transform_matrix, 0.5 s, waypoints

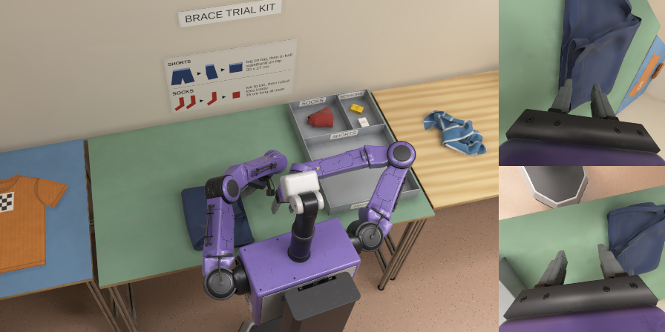R 341 -81 132, 3 24 -97, 11 96 24, 59. L 499 31 73, 6 64 -77, 8 77 64, 37. Base. Camera -582 402 1770, 56 -21 -80, -34 -94 1
right matrix: -0.993 0.112 0.025 0.341 0.114 0.964 0.239 -0.081 0.002 0.240 -0.971 0.132; gripper: 0.059
left matrix: -0.995 0.076 0.063 0.499 0.099 0.765 0.636 0.031 0.000 0.639 -0.769 0.073; gripper: 0.037
base: 0.000 0.000 0.000

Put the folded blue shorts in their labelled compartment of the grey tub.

right matrix: -0.993 0.111 0.025 0.342 0.114 0.964 0.239 -0.081 0.002 0.240 -0.971 0.132
left matrix: -0.995 0.081 0.056 0.501 0.098 0.816 0.570 0.009 0.001 0.573 -0.820 0.097; gripper: 0.043
